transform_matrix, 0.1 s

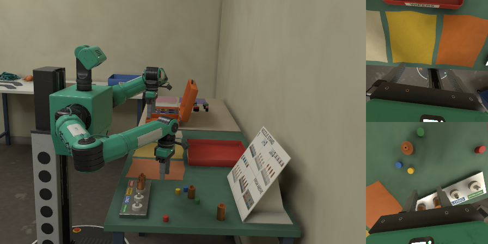R 498 -296 103, -1 0 -100, -18 -98 0, 49. L 351 181 239, 0 0 -100, 0 -100 0, 110. Base. Camera 684 -1715 713, -8 96 -26, 99 10 5
right matrix: 0.983 -0.183 -0.015 0.498 -0.183 -0.983 -0.002 -0.296 -0.014 0.005 -1.000 0.103; gripper: 0.049
left matrix: 1.000 0.000 -0.002 0.351 0.000 -1.000 0.002 0.181 -0.002 -0.002 -1.000 0.239; gripper: 0.110
base: 0.000 0.000 0.000

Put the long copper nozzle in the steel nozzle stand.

right matrix: 0.983 -0.183 -0.010 0.536 -0.183 -0.983 -0.004 -0.292 -0.009 0.005 -1.000 0.103
left matrix: 1.000 0.000 -0.001 0.351 0.000 -1.000 0.001 0.181 -0.001 -0.001 -1.000 0.239
